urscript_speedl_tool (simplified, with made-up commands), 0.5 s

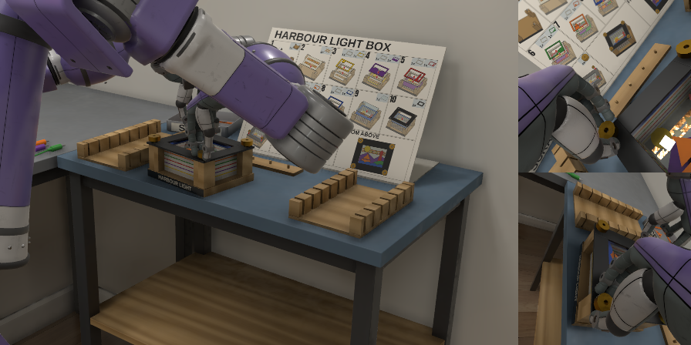R -96 413 1270, 1 100 -2, -45 2 89, 24, tips 16 28 124, 23 66 125, 6 68 126, -10 41 60. L -122 411 1459, 0 100 1, -86 1 -50, 22, tips 16 -29 123, 24 -65 124, 6 -66 125, -10 -40 61. Base. Camera 503, 1 34 94, 100 -2 0

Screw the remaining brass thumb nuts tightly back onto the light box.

right: speedl(in_tool([-0.001, 0.000, -0.002, -0.01, 0.00, -1.13]), a=5)
right: rq_move(246)
right: set_thumb([0.001, 0.017, -0.003])
right: set_index([0.000, -0.010, -0.002])
right: set_middle([0.000, -0.010, -0.004])
right: set_ring([0.000, 0.000, 0.000])
left: speedl(in_tool([-0.001, 0.001, -0.001, 0.00, 0.01, -1.14]), a=5)
left: rq_move(242)
left: set_thumb([-0.001, -0.009, -0.001])
left: set_index([0.000, 0.004, 0.001])
left: set_middle([0.000, 0.010, 0.000])
left: set_ring([0.000, 0.000, 0.005])
set_base([0.000, 0.000, 0.000])
